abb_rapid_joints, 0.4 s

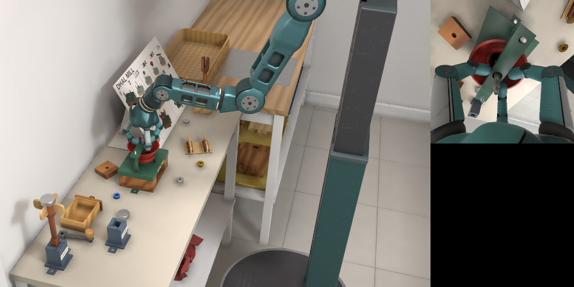R joints -12 16 84 -9 -62 -167, 529 82 132, -1 0 -100, -100 0 1, 31, tips 0 -31 139, 18 10 134, -17 10 135. Torso joints 837. Base. Camera -31 1494 1229, 18 -79 -58, -97 -25 4
MoveAbsJ [-12.1,15.8,84.3,-8.6,-61.8,-166.6], vmax, fine, tool0;
g_MoveTo 31.0;
Set_thumb [0.0,-31.1,139.3];
Set_index [17.6,10.2,134.5];
Set_middle [-17.3,10.0,135.5];
Set_torso [836.6];
Set_base [0.0,0.0,0.0];

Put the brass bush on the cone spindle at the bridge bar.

MoveAbsJ [-12.1,15.9,86.9,-8.4,-64.5,-167.1], vmax, fine, tool0;
g_MoveTo 43.8;
Set_thumb [0.0,-33.3,142.7];
Set_index [26.1,15.1,136.0];
Set_middle [-25.9,15.2,136.0];
